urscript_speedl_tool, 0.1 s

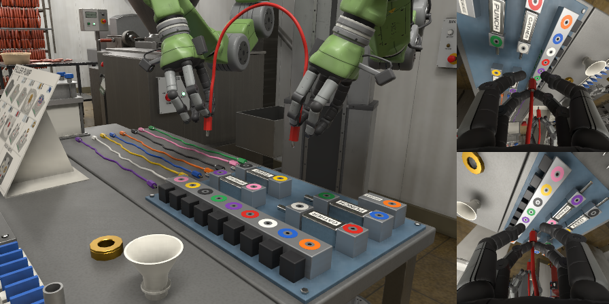R -57 146 752, 29 93 -23, 32 13 94, 22, tips 18 -19 147, 18 19 147, -18 10 146, -18 -9 146. L 135 146 661, -37 92 10, -55 -13 -82, 23, tips 18 20 146, 18 -19 147, -18 -10 147, -18 9 146. Base. Camera 355, 0 29 96, 100 0 0

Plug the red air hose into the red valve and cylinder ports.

speedl(in_tool([0.000, 0.000, 0.000, 0.00, 0.00, 0.00]), a=5) # right
rq_move(210) # right
set_thumb([0.000, 0.000, 0.000]) # right
set_index([0.000, 0.000, 0.000]) # right
set_middle([0.000, 0.000, 0.000]) # right
set_ring([0.000, 0.000, 0.000]) # right
speedl(in_tool([0.000, 0.000, 0.000, 0.00, 0.00, 0.00]), a=5) # left
rq_move(209) # left
set_thumb([0.000, 0.000, 0.000]) # left
set_index([0.000, 0.000, 0.000]) # left
set_middle([0.000, 0.000, 0.000]) # left
set_ring([0.000, 0.000, 0.000]) # left
set_base([0.023, 0.157, 0.33])
